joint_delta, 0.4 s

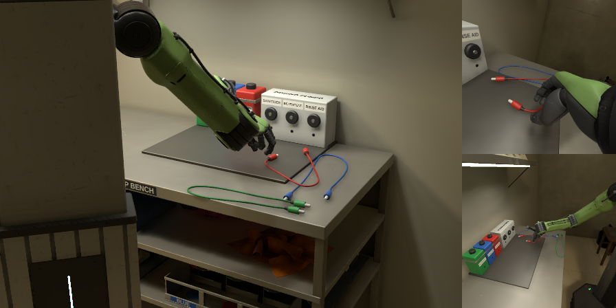R joints 6 42 93 -112 132, 385 -542 64, 21 -26 -94, -71 -70 4, 26, tips 15 26 124, 24 67 126, 7 67 125, -10 40 66. Torso joints 726. Base. Camera -1178 -58 654, 91 -23 -35, -25 -97 0

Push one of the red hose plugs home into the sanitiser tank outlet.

R579491393489475501i500500500m500501500r500500500
